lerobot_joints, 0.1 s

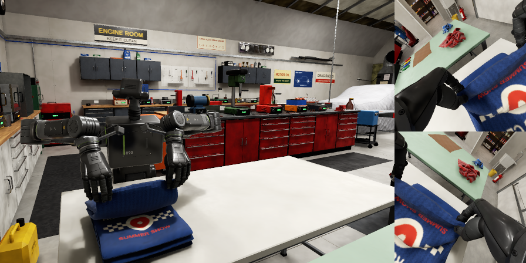R joints 116 38 -96 76 90 -66 33, 651 -185 975, -8 10 -99, 98 16 -6, 3, tips 15 35 124, 22 53 126, 5 54 126, -13 48 122, -27 49 109. L joints 115 17 -93 74 79 -73 61, 637 19 977, -7 -11 -99, -100 3 6, 5, tips 18 -31 126, 22 -50 126, 5 -52 125, -13 -47 122, -27 -49 109. Torso joints 183. Base. Camera 1395 -212 1287, -91 39 -16, 40 92 1
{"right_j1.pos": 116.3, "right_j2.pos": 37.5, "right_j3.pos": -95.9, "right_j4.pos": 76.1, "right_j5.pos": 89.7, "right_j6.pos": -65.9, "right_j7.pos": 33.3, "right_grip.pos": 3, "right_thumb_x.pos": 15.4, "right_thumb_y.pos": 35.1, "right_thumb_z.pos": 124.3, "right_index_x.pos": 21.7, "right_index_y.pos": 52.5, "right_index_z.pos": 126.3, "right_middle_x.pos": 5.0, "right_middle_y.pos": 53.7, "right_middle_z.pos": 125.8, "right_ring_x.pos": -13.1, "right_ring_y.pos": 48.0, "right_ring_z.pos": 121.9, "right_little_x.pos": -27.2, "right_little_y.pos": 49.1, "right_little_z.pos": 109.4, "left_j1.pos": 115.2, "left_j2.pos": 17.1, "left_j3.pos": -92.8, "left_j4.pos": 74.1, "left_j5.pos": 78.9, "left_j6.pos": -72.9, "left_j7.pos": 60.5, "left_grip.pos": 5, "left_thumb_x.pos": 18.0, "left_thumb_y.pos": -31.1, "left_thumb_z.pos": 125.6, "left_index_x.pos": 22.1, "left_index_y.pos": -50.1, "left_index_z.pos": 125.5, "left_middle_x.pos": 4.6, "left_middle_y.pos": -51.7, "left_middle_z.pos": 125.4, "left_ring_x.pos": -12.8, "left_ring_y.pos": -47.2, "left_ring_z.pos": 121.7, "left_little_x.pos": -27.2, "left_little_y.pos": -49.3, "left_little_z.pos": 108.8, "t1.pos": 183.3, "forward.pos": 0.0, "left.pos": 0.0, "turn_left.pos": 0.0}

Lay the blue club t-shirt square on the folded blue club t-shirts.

{"right_j1.pos": 114.5, "right_j2.pos": 35.0, "right_j3.pos": -95.7, "right_j4.pos": 71.2, "right_j5.pos": 90.7, "right_j6.pos": -66.1, "right_j7.pos": 30.6, "right_grip.pos": 1, "right_thumb_x.pos": 19.3, "right_thumb_y.pos": 70.3, "right_thumb_z.pos": 107.2, "right_index_x.pos": 18.5, "right_index_y.pos": 29.0, "right_index_z.pos": 115.2, "right_middle_x.pos": 4.6, "right_middle_y.pos": 43.3, "right_middle_z.pos": 120.1, "right_ring_x.pos": -12.4, "right_ring_y.pos": 47.4, "right_ring_z.pos": 121.8, "right_little_x.pos": -27.1, "right_little_y.pos": 49.1, "right_little_z.pos": 109.4, "left_j1.pos": 113.3, "left_j2.pos": 15.6, "left_j3.pos": -92.6, "left_j4.pos": 69.6, "left_j5.pos": 79.7, "left_j6.pos": -72.2, "left_j7.pos": 57.5, "left_grip.pos": 0, "left_thumb_x.pos": 17.0, "left_thumb_y.pos": -52.5, "left_thumb_z.pos": 119.0, "left_index_x.pos": 19.3, "left_index_y.pos": -37.8, "left_index_z.pos": 121.1, "left_middle_x.pos": 4.7, "left_middle_y.pos": -47.2, "left_middle_z.pos": 123.1, "left_ring_x.pos": -12.7, "left_ring_y.pos": -46.7, "left_ring_z.pos": 121.5, "left_little_x.pos": -27.1, "left_little_y.pos": -49.3, "left_little_z.pos": 108.8, "t1.pos": 183.4, "forward.pos": 0.0, "left.pos": -0.1, "turn_left.pos": 0.0}
